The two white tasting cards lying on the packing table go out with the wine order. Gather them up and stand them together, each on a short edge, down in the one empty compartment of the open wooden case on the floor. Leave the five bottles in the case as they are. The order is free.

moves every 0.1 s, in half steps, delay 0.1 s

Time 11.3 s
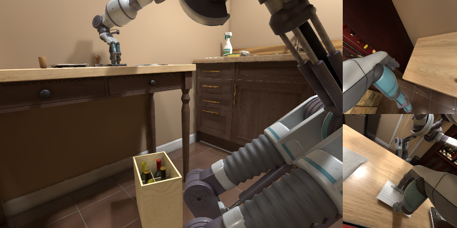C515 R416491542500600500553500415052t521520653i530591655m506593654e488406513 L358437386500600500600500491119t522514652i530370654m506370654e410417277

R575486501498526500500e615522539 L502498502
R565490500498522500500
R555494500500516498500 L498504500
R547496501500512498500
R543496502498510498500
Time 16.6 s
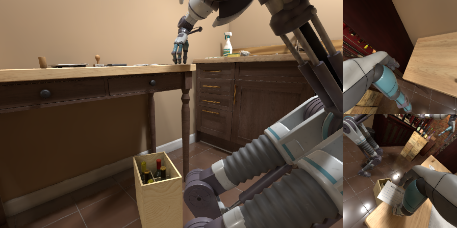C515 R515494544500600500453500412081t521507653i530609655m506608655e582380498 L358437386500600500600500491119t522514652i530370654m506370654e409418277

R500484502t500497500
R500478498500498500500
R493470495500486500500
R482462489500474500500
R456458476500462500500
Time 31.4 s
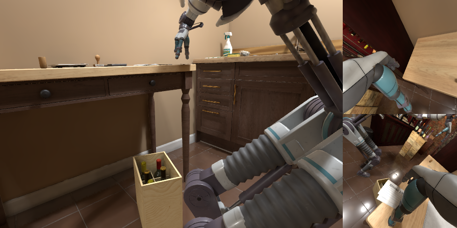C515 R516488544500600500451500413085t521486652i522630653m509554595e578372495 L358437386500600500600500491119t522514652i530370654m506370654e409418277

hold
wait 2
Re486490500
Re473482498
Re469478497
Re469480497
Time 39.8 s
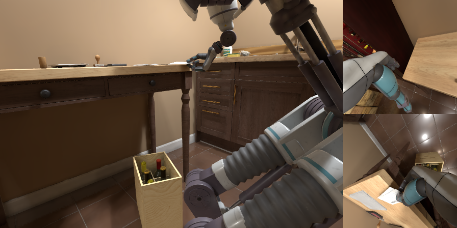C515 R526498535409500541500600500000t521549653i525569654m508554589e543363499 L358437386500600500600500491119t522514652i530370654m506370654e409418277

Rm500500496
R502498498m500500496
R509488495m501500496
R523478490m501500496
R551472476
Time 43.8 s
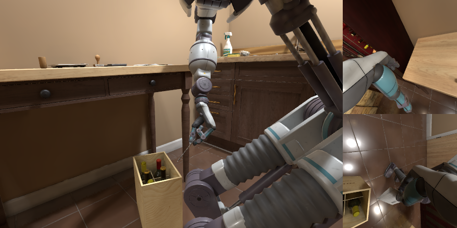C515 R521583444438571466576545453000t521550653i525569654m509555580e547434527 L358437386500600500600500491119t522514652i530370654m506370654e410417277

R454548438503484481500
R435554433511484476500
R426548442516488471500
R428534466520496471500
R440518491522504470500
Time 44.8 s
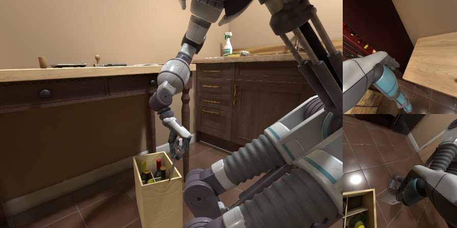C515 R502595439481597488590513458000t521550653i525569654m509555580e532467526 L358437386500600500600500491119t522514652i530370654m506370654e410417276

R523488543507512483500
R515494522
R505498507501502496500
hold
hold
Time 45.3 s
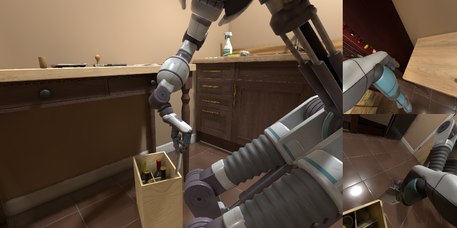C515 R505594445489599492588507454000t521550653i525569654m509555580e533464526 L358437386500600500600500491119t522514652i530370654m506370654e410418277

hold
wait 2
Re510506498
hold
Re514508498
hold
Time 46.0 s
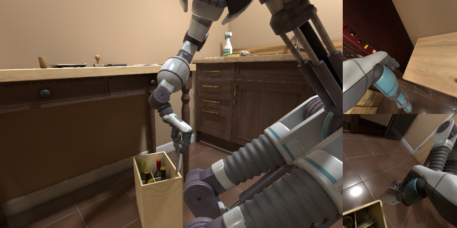C515 R505594445489599493589507454000t521550653i525569654m509555580e535465526 L358437386500600500600500491119t522514652i530370654m506370654e410417276

Re514508498
hold
Re516510498
R500500500
Re514508498
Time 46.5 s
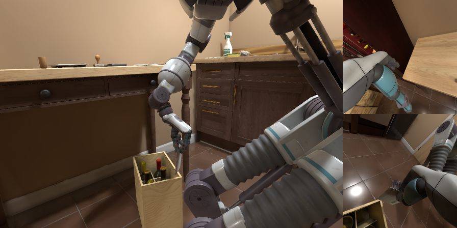C515 R506594445489599492589506454000t521550653i525569654m509555580e538468525 L358437386500600500600500491119t522514652i530370654m506370654e410418276

Re518510497
hold
Re518510497
Re519512495
Re521514495
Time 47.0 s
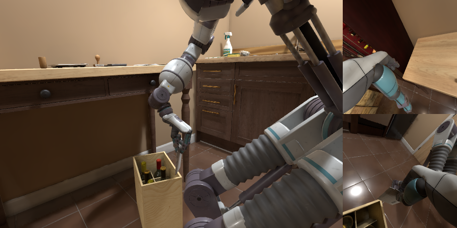C515 R505594445489599492589507454000t521550653i525569654m509555580e543470525 L358437386500600500600500491119t522514652i530370654m506370654e410417276

Re517512495
Re521514495
Re523514494
Re525518492
Re527518492
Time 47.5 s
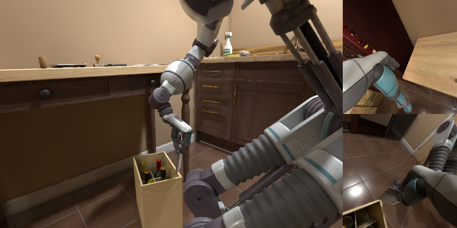C515 R505594446489599492589507454000t521550653i525569654m509555580e548474523 L358437386500600500600500491119t522514652i530370654m506370654e410418276

Re531522489
Rt503510497m500501499e536526486
Re536528484
Re538530482
Re541532480
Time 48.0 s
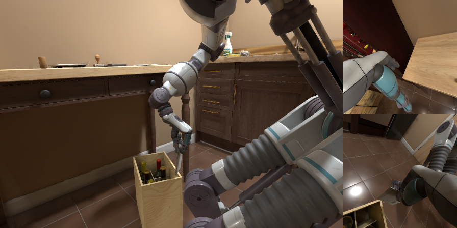C515 R505594446489599492589507454000t522550653i525569654m509556579e557481519 L358437386500600500600500491119t522514652i530370654m506370654e410417276

Re547538475
Re546540473
Re548542468
R500500498e547542466
Re533530475
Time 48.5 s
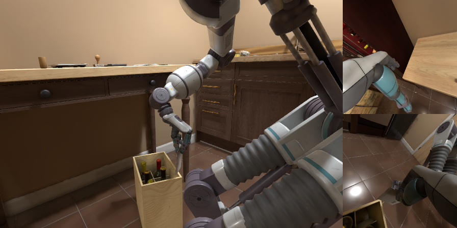C515 R505594446488599492589507454000t522550653i525569654m509556579e570491512 L358437386500600500600500491119t522514652i530370654m506370654e410417276

hold
R500500500
hold
hold
hold
R482502515
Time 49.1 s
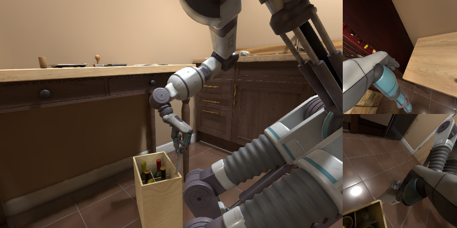C515 R505594445488599493589507454000t522550653i525569654m509556579e571492510 L358437386500600500600500491119t522514652i530370654m506370654e410417276

R462506530
R448514542500502500500
R446524545500502502500
R455536535
R467546525
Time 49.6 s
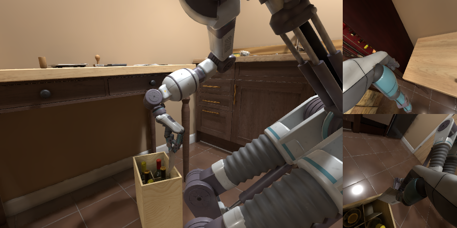C515 R496597453488599493588507453000t522550653i525569654m509556579e566495511 L358437386500600500600500491119t522514652i530370654m506370654e410417276

R480558515500500498500
R489566508497500494500
R492574503495500493500
R490578503497500492500e480564463
R489582506497498490500
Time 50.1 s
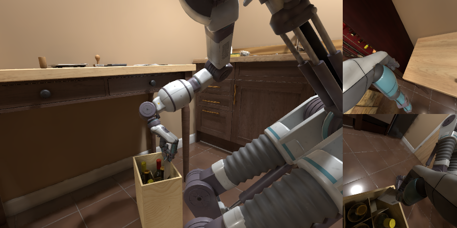C515 R490615457492599490588502453000t522550653i525569654m509556579e560512502 L358437386500600500600500491119t522514652i530370654m506370654e410417276

R489586506497498490500
R489586506497498490500
R490586503497498490500
R494584503497500494500
R498580500
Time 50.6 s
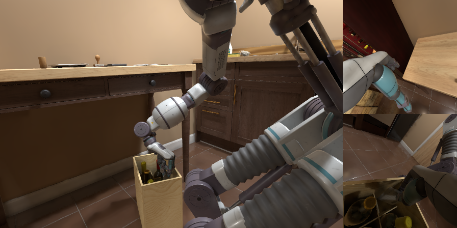C515 R488638459502599485589492455000t522550653i525569654m509556579e550527492 L358437386500600500600500491119t522514652i530370654m506370654e410418277

R502574500500500500500e480538461
R502568500e480536463 L500500500
R504564497
R504558497
R504552497
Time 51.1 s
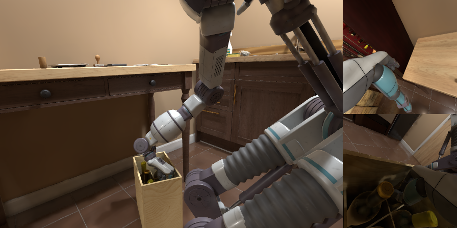C515 R488657458503599484589490454000t522550653i525569654m509556579e544536482 L358437386500600500600500491119t522514652i530370654m506370654e410418277

R502546498
R502536498
R502526498
R500518500
R502514500
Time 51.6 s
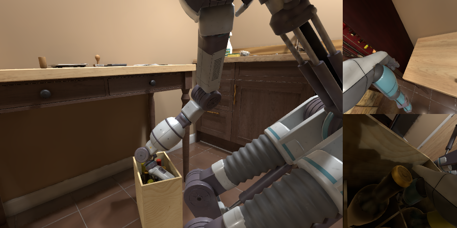C515 R488667458502599484589491454000t522550653i525569654m509556579e541540478 L358437386500600500600500491119t522514652i530370654m506370654e410418277

R502508498
hold
hold
hold
Rt501505499i501495499
Rt499500500i500499500
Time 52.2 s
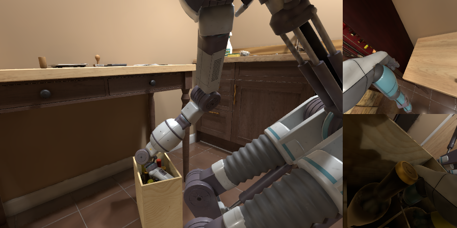C515 R489669458502599485589491454000t522550653i525569654m509556579e540540477 L358437386500600500600500491119t522514652i530370654m506370654e410418277

Rt500499500i500501500
hold
Rt501499500i500501500
hold
Rt500497500i499503500
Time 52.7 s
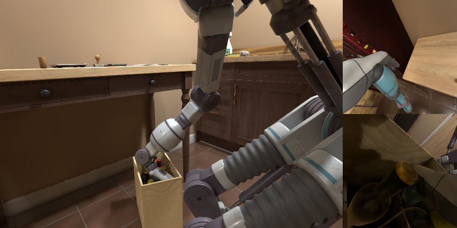C515 R489669458502599485589491454000t522547653i525572655m509556579e540540477 L358437386500600500600500491119t522514652i530370654m506370654e410418277

hold
Rt500496500m500500502
Rt500497500m500498508
Rt500497500m500499505
Rm499499508
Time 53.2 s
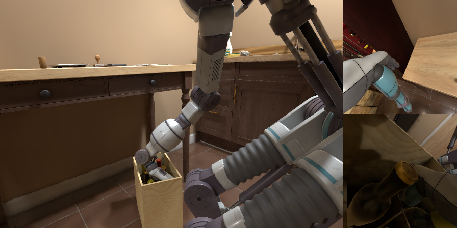C515 R489669458502599485589491454001t521543653i524574655m509555582e540540477 L358437386500600500600500491119t522514652i530370654m506370654e410418277

Rm499500507
Rm500500506
hold
R498494500t500496500i499504500m500500502
R498484502t500492500i499507500
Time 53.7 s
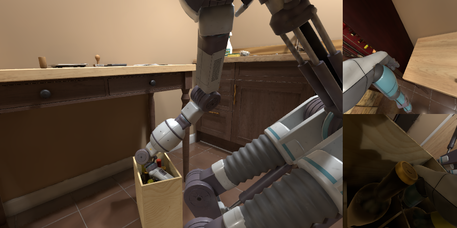C515 R489669458502599485589491454002t521542653i524575655m509554592e540540478 L358437386500600500600500491119t522514652i530370654m506370654e410418277

R498468502t500488500i499510500
R499456504t501486500i499510500
R495440505t500488500i499507500e525476529
R492426503500500502500t499490500e531468534
R494414503503500504500t500499500e535460541
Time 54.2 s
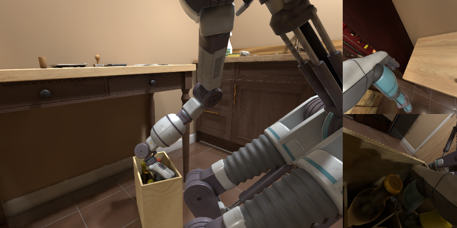C515 R488659458502599485589491454024t522526653i523587655m509554593e544536483 L358437386500600500600500491119t522514652i530370654m506370654e410418277

R493406505t500503500e531454546
R494402503500500502500t500505500e527452546
R494398503e525450545
R500400500500500502500
R504404497501500504500
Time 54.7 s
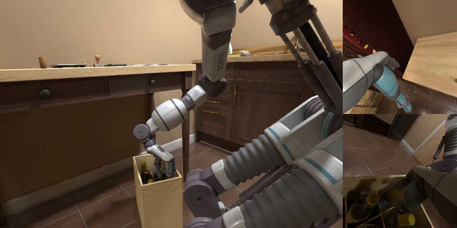C515 R486631459499599487589495454023t522527653i522588655m509554593e554521497 L358437386500600500600500491119t522514652i530370654m506370654e410418277

R513408492501500506500
R520412485503500506500
R531418477503500506500e537440533
R542424469501500508500e541438530
R544436467501500506500e536444525
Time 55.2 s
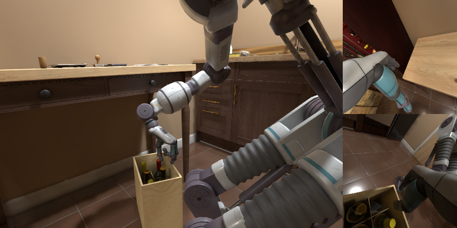C515 R492608455493599491589502454023t522528653i522588655m509554593e563504507 L358437386500600500600500491119t522514652i530370654m506370654e410418277

R538454472501500504500
R526474482500500502500
R513492492
hold
hold
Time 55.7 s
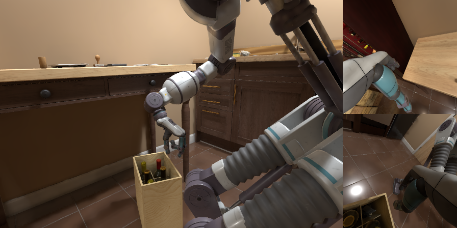C515 R498599450489599492589506455023t522528653i522588655m509554593e567498509 L358437386500600500600500491119t522514652i530370654m506370654e410418277

hold
hold
hold
hold
hold
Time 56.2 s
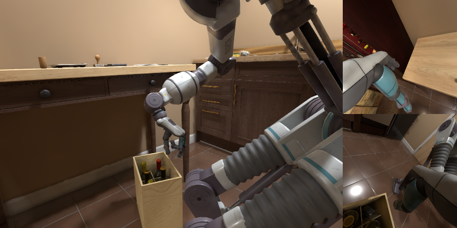C515 R498599450490599491589505454023t522528653i522588655m509554593e567498509 L358437386500600500600500491119t522514652i530370654m506370654e410418277

hold
hold
hold
hold
hold
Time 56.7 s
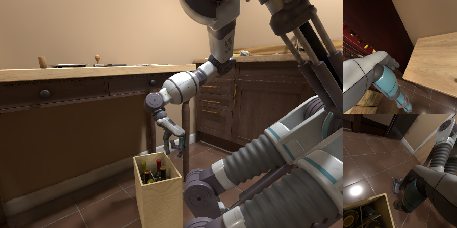C515 R498599450490599491589505454023t522528653i522588655m509554593e567498509 L358437386500600500600500491119t522514652i530370654m506370654e410418277

done
